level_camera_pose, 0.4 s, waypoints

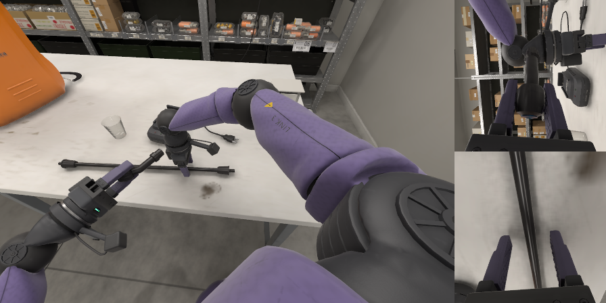R -123 447 327, 7 100 -1, -5 0 -100, 42. L -204 300 206, 56 -2 83, -14 98 12, 28. Camera 473, 0 75 66, 100 0 0
R469612332507600499495500400042 L449575302556498583486598512028

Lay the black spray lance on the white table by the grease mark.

R469615332507600499495500400042 L449575302556498583486598512000
